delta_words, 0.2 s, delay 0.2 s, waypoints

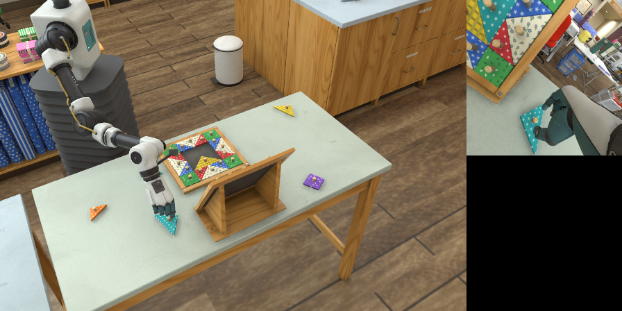R -253 1120 939, 0 100 1, 53 1 -85, 23, tips 15 20 124, 15 73 126, 7 43 74, -10 40 66, -21 39 59. Base. Camera 1182, -2 68 74, 100 2 0

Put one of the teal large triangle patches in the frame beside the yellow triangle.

R left 1 down 6 near 3 tipaway 0 close 2t500503500i500497500m499500500r500500500l501500500 B500500500
